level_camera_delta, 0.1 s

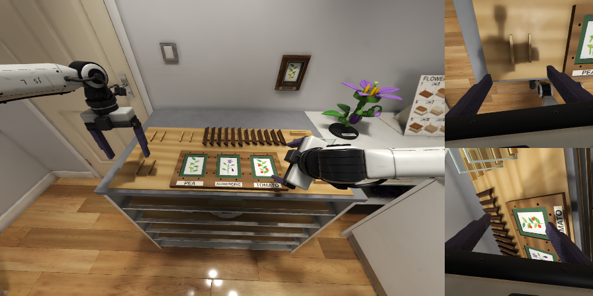R 214 390 349, 2 73 68, -45 62 -65, 116. L -335 378 374, 1 99 -10, 100 0 6, 115. Base. Head 3 43. Camera 502, 0 68 73, 100 0 0

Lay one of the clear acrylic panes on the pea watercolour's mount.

R513487497499472474500 L500500500 B500500500
